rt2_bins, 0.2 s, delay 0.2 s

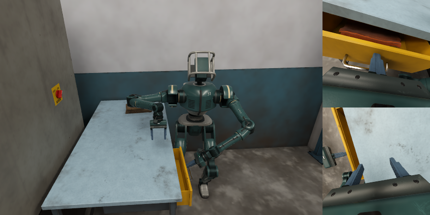R 422 -303 943, 23 3 -97, 11 -99 0, 75. L 458 -102 741, 9 -84 -53, -99 -12 1, 0. Base. Camera 1581 -216 1686, -91 -5 -41, -5 100 -1

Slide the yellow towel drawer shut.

0 128 128 128 128 128 128 80 128 120 128 128 128 128 255 128 128 128
